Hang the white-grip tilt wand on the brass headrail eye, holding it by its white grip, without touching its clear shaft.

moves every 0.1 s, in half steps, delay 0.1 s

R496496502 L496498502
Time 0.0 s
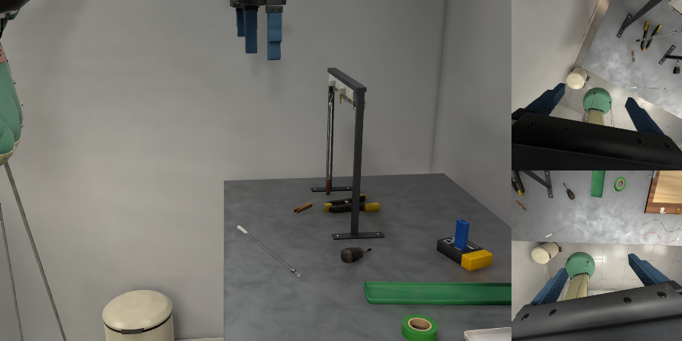C518 R504525483500600500532500405110e433490379 L494529651500600500532500405110e380427689

B499497500
B497488501
B494477503
B492468505
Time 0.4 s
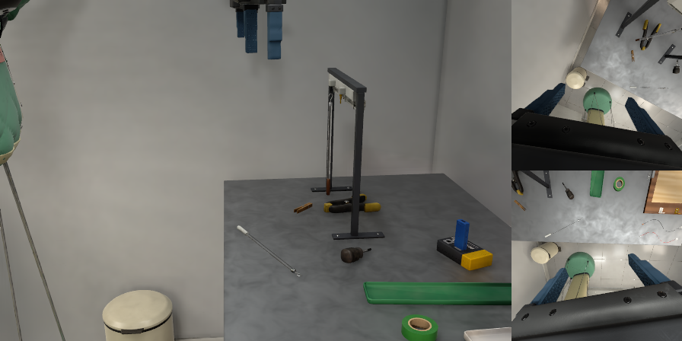C518 R504524480500600500532500405110e433490374 L493530648500600499532500405110e380427683

B491462505
B490458505
B490460505
B491465504
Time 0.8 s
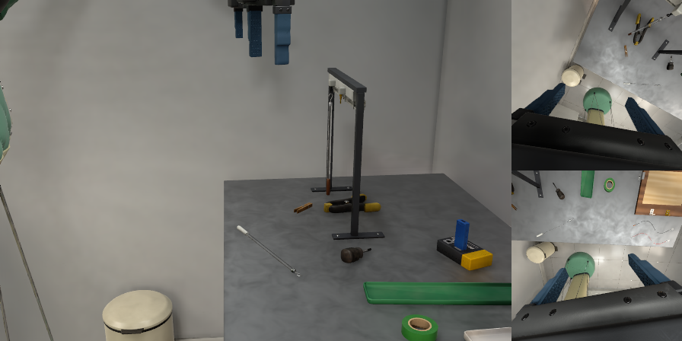C518 R506525464500600500533501406110e436490362 L493529632500600500533500406110e379426671

B492472503
B495482502
hold
hold
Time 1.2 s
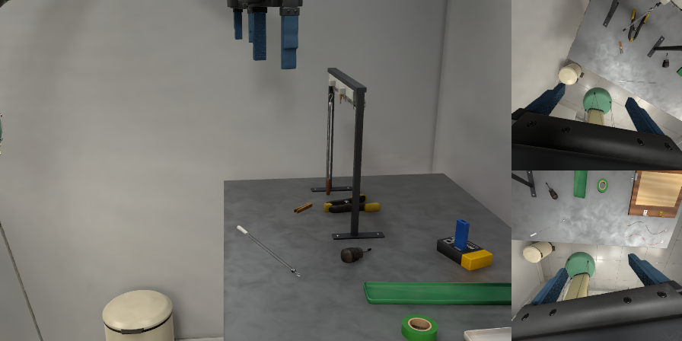C518 R508525456500600500534500406110e440489352 L493529624500600500534500406110e378427660

hold
hold
hold
hold
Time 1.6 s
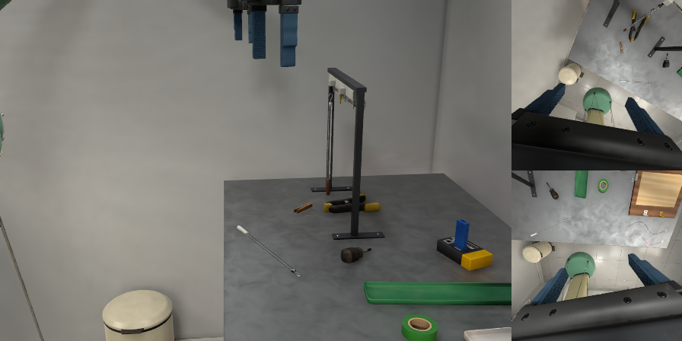C518 R508524457500600500534500406110e440490351 L493529625500600500534500406110e379427659

hold
hold
hold
hold
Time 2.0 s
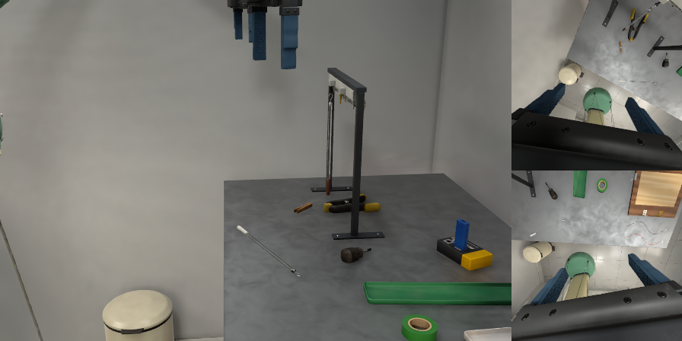C518 R508525456500600500534500406110e440490351 L493529624500600500534500406110e379427659

L496502500500502500500e524518500
L497506492500504502500e527528508
L495522486500508504500e537546515
L496540480501514508500e546564522
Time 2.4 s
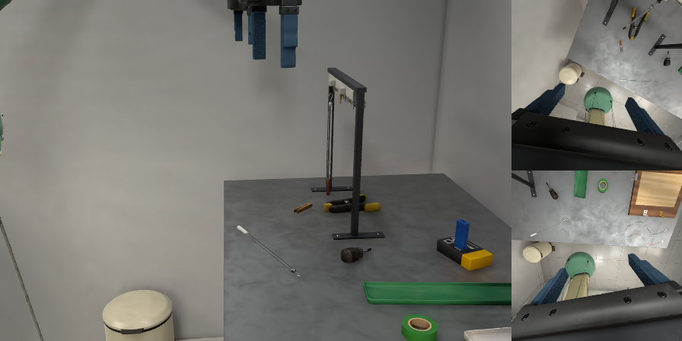C518 R508525456500600500534500406110e440490351 L493532623498600500531501405110e381431661

L494560471501522512500e558590531
L495570465501526512500e566608533
L493578463501530512500e568620531
R496496502 L491576463503530514500e567602511
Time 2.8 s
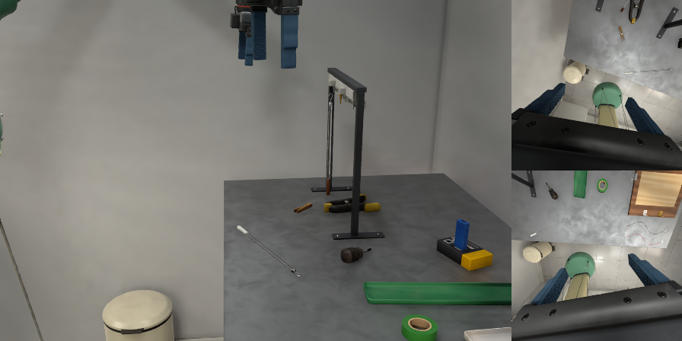C518 R508525456500600500534500406110e440490351 L493545616490599503515504401110e388445667

L489576459503530514500e570570483
L490574453503530512500e571550468
L490572453503530512500e569544461
L492574455503530512460e570544457
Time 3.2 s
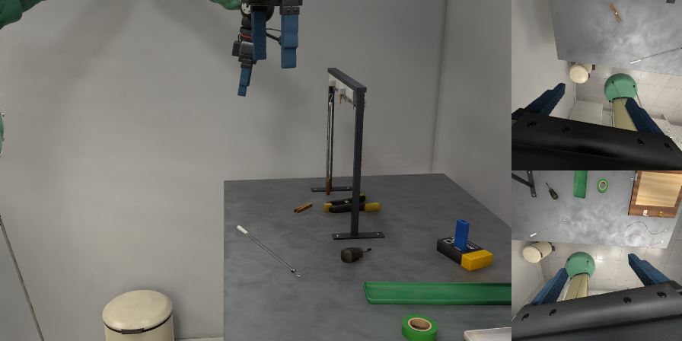C518 R508525456500600500534500406110e439490351 L491564605480597509488507401110e403462665

L491576459503530512460e570548455
L491576461503532512460e568548453
L493578459505532510460e568552449
L491576457505532510500e569552443
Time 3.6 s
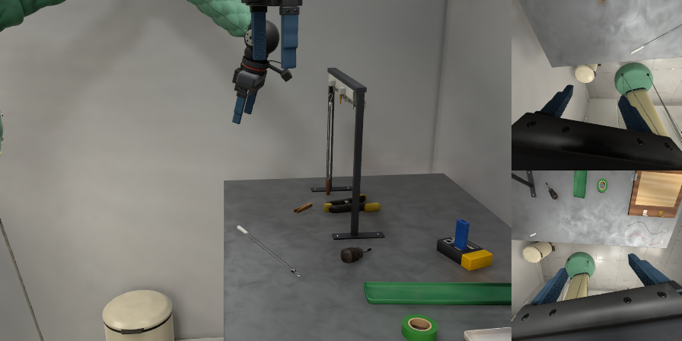C518 R508525456500600500534500406110e440490351 L490582596474595518464507407064e416471657

L491572457505530512500e565552441
L492574455505530512500e563562443
L496572456505530510500e556590458
L495574457505532510500e554594456
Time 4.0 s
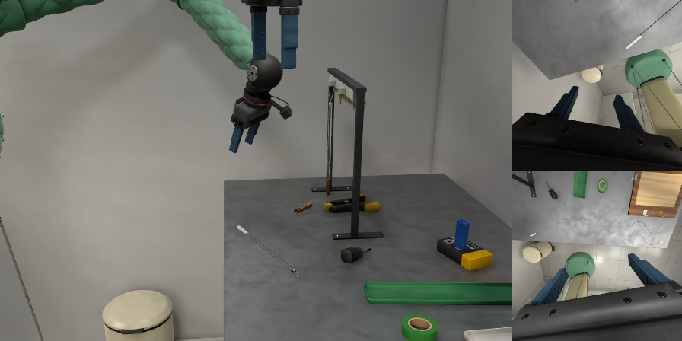C518 R508525456500600500534500406110e440490351 L489596587470592527445507417065e425478649

L493574461505530510500e553574442
L495572459505530510500e554562428
L495572457507530513500e552562422
L497570458507530511500e546568427
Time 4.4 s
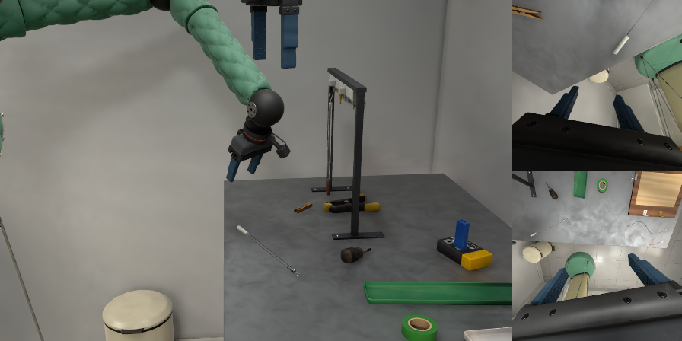C518 R508525456500600500534500406110e440490351 L489613578469587538427504432065e434493639

L499562464505526508500e532584450
L498552472505522508500e523580460
L498540480504516506500
L499528486504512504500
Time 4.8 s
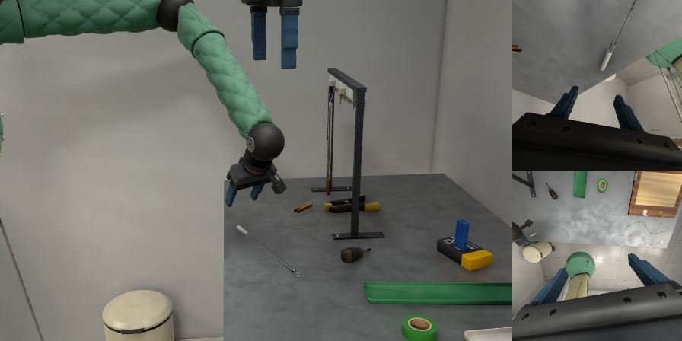C518 R508525456500600500534500406110e440490351 L489627570471583548415500447065e442508627

L499516490502508502500
L496508494502506500500
L498500498
L498498500500500500500
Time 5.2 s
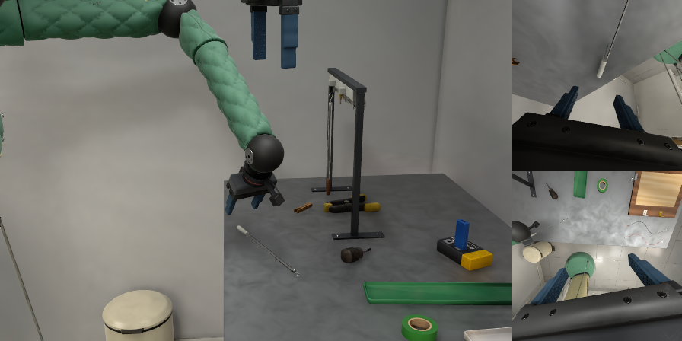C518 R508525456500600500534500406110e440490351 L489630568472582550413500451065e443510624

L498498502
hold
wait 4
L496496500
L494494500
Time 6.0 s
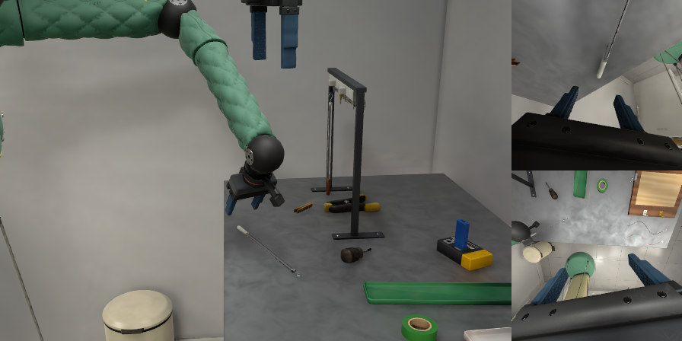C518 R508525456500600500534500406110e440490351 L490630568472582550413500451065e443511624

hold
hold
hold
L498502500500500500469
L498510500
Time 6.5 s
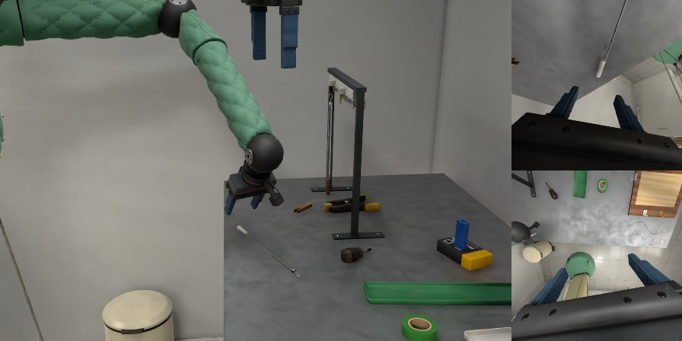C518 R508525456500600500534500406110e440490351 L489630568472582550413500451065e443510624

L500526498
L500540496
L498544496
L500540498e503552482
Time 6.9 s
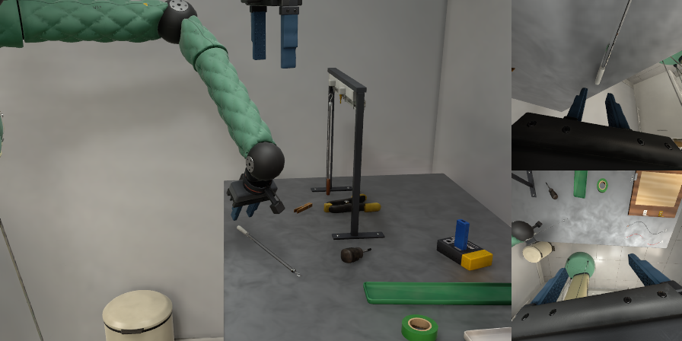C518 R508525456500600500534500406110e440490351 L490636567471582550413500451034e444515622

L498530500e499552492
L496518502e496550500
L498506504
L498500502
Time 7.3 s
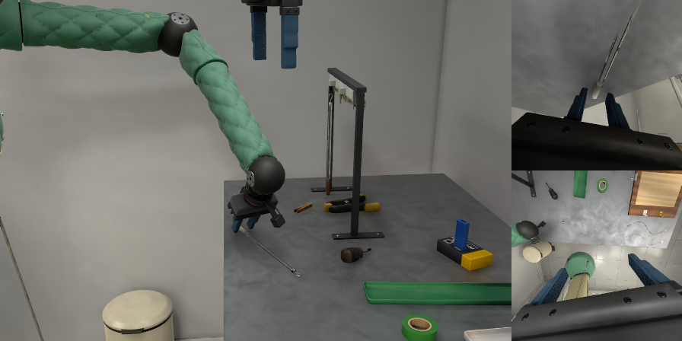C518 R508525456500600500534500406110e440490351 L490643567472582550413500451034e443524622

hold
hold
hold
hold
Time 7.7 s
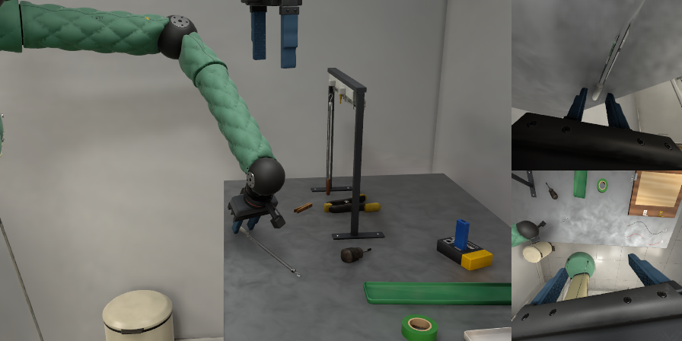C518 R508525456500600500534500406110e440490351 L490643567472582550413500451034e443524622

L498500500
L498502500500500498466
hold
hold
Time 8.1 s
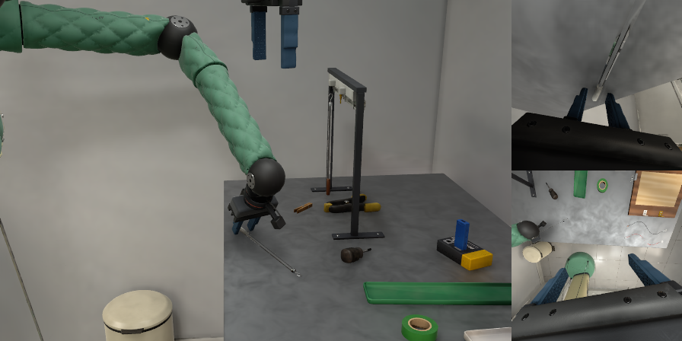C518 R508525456500600500534500406110e440490351 L490644566472582550413500451028e443525622

hold
hold
hold
R498498506 L498492502
R499500512502498498500 L498486502498500500500
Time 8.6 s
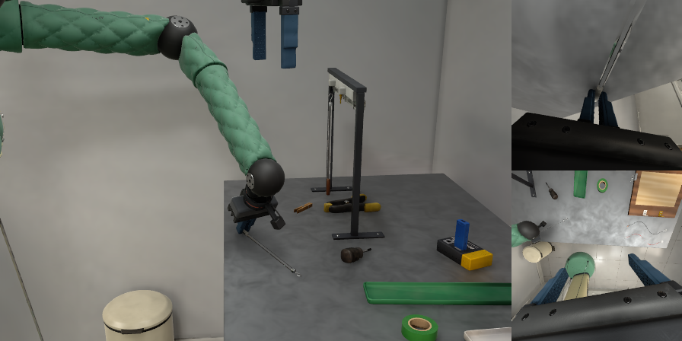C518 R508525456500600500534500406110e440490351 L490644566472582550413500451009e443525622

R504504528504494494500 L496470504494496502500
R508508547507490491460 L496454506492490501500
R516516572511484487460 L495450510486484501500
R521522588515480485460e541488535 L495452514480480502500e480494545
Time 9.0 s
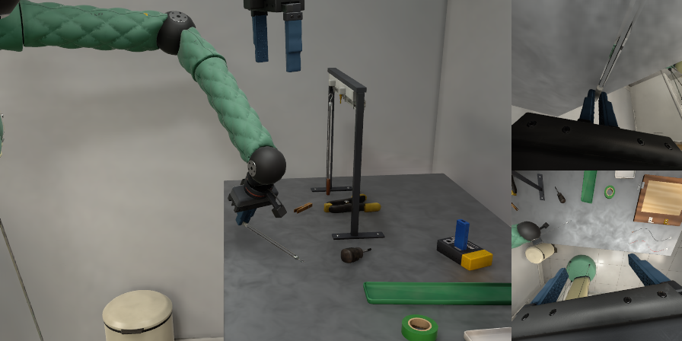C518 R510527464505600505540502408102e442489353 L490637567469584545415497447009e442522626

R522526596515480483460e543490540 L495462516476476502500e474500546
R522528602518478481460e547494544 L495466514474474500500
R520530602518478481460e547502544 L495472512474476500500
R520530602518476479469e547506544 L497472512474476498500
